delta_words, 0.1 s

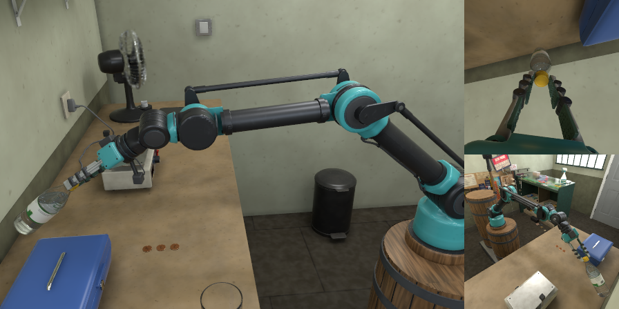R -406 494 865, -84 55 1, -22 -33 -92, 30. Camera 656, -1 44 90, 100 2 0

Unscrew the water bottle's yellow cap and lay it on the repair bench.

R left 11 down 9 tipaway 20 ccw 17 tipleft 2 close 30
